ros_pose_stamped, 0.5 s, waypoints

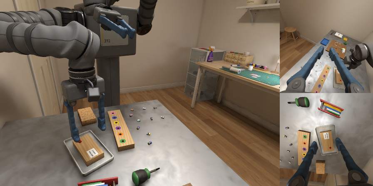R 530 -337 116, 0 0 -100, 6 -100 0, 66. L 438 -139 386, 93 6 -36, 9 -99 7, 20. Camera 913 -455 413, -71 57 -41, 61 79 4
right_pose: {position: {x: 0.5303, y: -0.3371, z: 0.1165}, orientation: {x: -1.000, y: -0.028, z: 0.001, w: 0.001}}
right_gripper: {position: 0.0658}
left_pose: {position: {x: 0.4381, y: -0.1386, z: 0.3858}, orientation: {x: 0.824, y: 0.058, z: 0.564, w: 0.003}}
left_gripper: {position: 0.0195}

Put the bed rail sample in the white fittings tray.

finished: true
